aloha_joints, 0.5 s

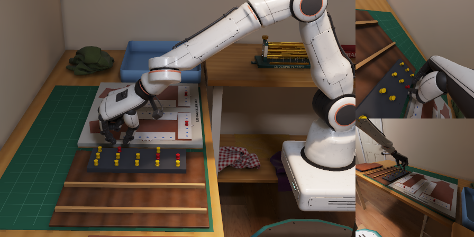R joints -10 19 102 -54 34 30, 716 32 66, 3 -31 -95, 100 1 2, 6, tips 21 47 177, 22 86 179, 9 62 106, -14 57 94, -31 55 84. Torso joints 347. Base. Camera 547 1293 785, -1 -89 -46, -100 0 1
[-0.173, 0.327, 1.787, -0.949, 0.591, 0.518, 0.04, 0.021, 0.047, 0.177, 0.022, 0.086, 0.179, 0.009, 0.062, 0.106, -0.014, 0.057, 0.094, -0.031, 0.055, 0.084, 0.347, 0.000, 0.000, 0.000]

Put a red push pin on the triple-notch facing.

[-0.173, 0.338, 1.798, -0.977, 0.566, 0.571, 0.05, 0.022, 0.046, 0.177, 0.022, 0.086, 0.179, 0.009, 0.062, 0.105, -0.014, 0.057, 0.094, -0.030, 0.055, 0.084, 0.347, 0.000, 0.000, 0.000]
